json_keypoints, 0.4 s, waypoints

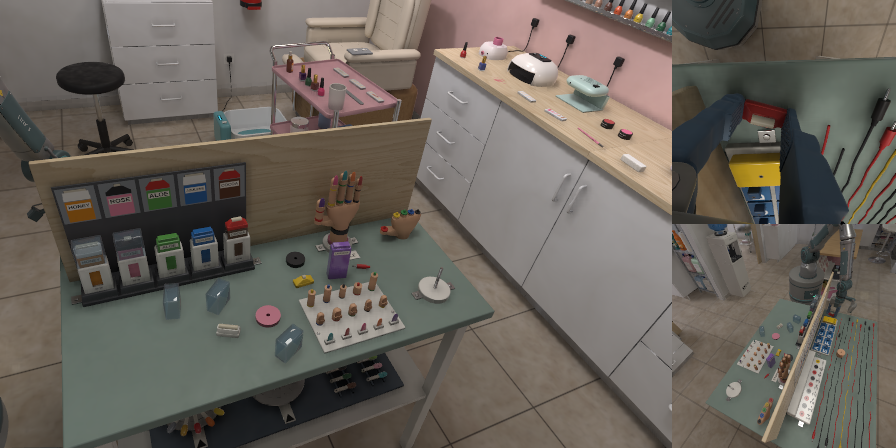R 507 50 13, 10 -6 -99, 84 53 5, 49. Base. Camera -51 -821 878, 73 28 -63, 44 -89 12
{"arm": {"points": [495.2, 57.4, 132.7, 478.2, 32.2, 11.6, 536.2, 68.8, 15.3]}, "base": [0.0, 0.0, 0.000]}

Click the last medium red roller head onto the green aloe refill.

{"arm": {"points": [508.5, 40.1, 270.5, 504.5, 14.3, 149.7, 540.6, 61.0, 153.0]}, "base": [-0.1, -0.2, 0.000]}
